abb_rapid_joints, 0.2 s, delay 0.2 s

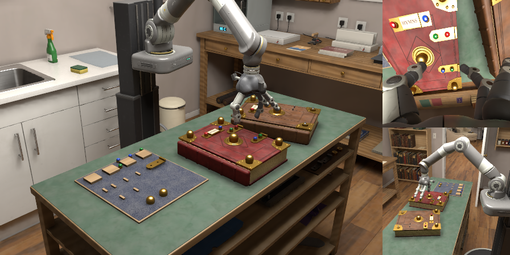R joints 20 44 -2 84 -14 61 -105, 650 -230 1018, 1 0 -100, 41 91 1, 80, tips 0 -60 176, 30 125 157, 0 44 178, -30 124 157. Torso joints 867. Base. Camera 1200 -1557 1616, -48 77 -42, 85 53 0
MoveAbsJ [20.3,43.8,-1.7,84.0,-14.2,60.6,-105.0], vmax, fine, tool0;
g_MoveTo 80.4;
Set_thumb [0.0,-60.0,175.8];
Set_index [30.3,124.5,157.2];
Set_middle [0.0,43.7,178.1];
Set_ring [-30.3,124.4,157.3];
Set_torso [866.7];
Set_base [0.0,0.0,0.0];

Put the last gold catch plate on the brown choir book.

MoveAbsJ [26.4,42.4,-6.2,88.8,-9.2,57.3,-96.0], vmax, fine, tool0;
g_MoveTo 47.0;
Set_thumb [0.0,-42.9,175.8];
Set_index [30.3,124.1,157.4];
Set_middle [0.0,24.6,178.1];
Set_ring [-30.3,124.5,157.5];
